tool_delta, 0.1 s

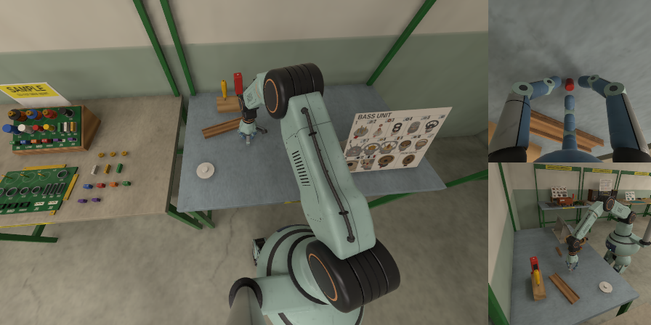R 21 724 550, 0 100 0, -87 0 -49, 32, tips 0 -24 147, 21 12 147, -21 12 147. Base. Camera 751, 0 87 48, 100 0 0

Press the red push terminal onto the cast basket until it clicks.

R500500504500500500499t500500500i500500500m500501500 B500500500
